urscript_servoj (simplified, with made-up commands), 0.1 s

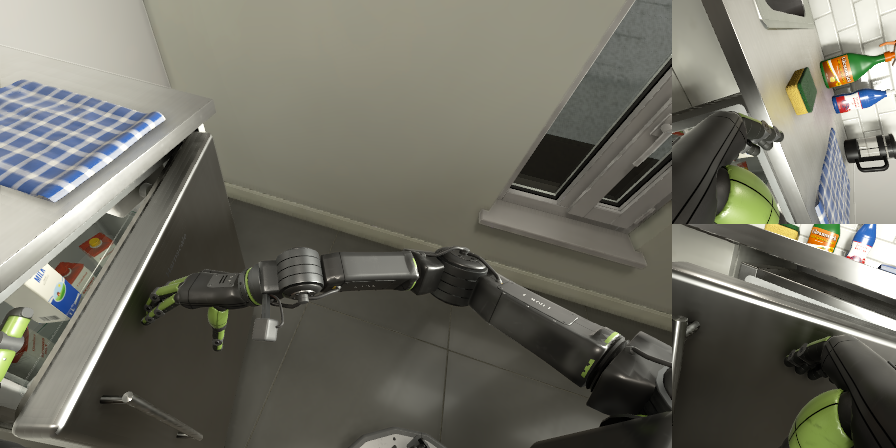R joints 69 3 -68 80 -126 41 -146, 527 220 843, 4 55 -83, 68 60 42, 96, tips 15 -12 123, 21 105 124, 4 106 125, -13 107 122, -28 104 102. L joints 36 34 9 136 14 -94 134, 497 359 1060, 95 -29 12, -31 -86 40, 96, tips 15 12 123, 21 -106 124, 4 -106 125, -13 -107 122, -28 -104 102. Torso joints 234. Camera 243 169 1359, 50 -43 -75, -58 -81 8
right: servoj([1.2071, 0.0563, -1.1799, 1.3940, -2.2033, 0.7072, -2.5395])
right: rq_move(0)
right: set_thumb([0.015, -0.012, 0.123])
right: set_index([0.021, 0.105, 0.124])
right: set_middle([0.004, 0.106, 0.125])
right: set_ring([-0.013, 0.107, 0.122])
right: set_little([-0.028, 0.104, 0.102])
left: servoj([0.6343, 0.5913, 0.1525, 2.3685, 0.2417, -1.6411, 2.3334])
left: rq_move(0)
left: set_thumb([0.015, 0.012, 0.123])
left: set_index([0.021, -0.106, 0.124])
left: set_middle([0.004, -0.106, 0.125])
left: set_ring([-0.013, -0.107, 0.122])
left: set_little([-0.028, -0.104, 0.102])
set_torso([0.234])

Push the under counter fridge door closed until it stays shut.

right: servoj([1.2498, -0.0465, -1.2447, 1.1973, -2.2395, 0.5629, -2.5353])
